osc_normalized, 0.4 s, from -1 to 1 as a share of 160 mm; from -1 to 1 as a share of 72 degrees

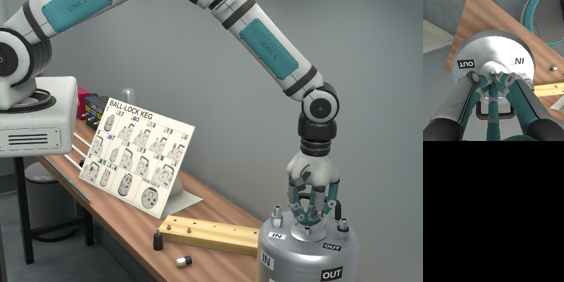R 644 -180 279, -1 0 -100, -3 100 0, 5, tips 0 -10 146, 9 -3 146, 6 8 146, -7 8 146, -10 -4 146. Base. Camera 252 -1190 859, 17 92 -36, 99 -17 2

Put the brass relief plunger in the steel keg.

[0.000, 0.002, -0.073, 0.000, 0.000, 0.000, 1.00, 0.000, 0.000, 0.000, 0.000, 0.000, 0.000, 0.000, 0.000, 0.000, 0.000, 0.000, 0.000, 0.000, 0.000, 0.000, 0.000, 0.000, 0.000]
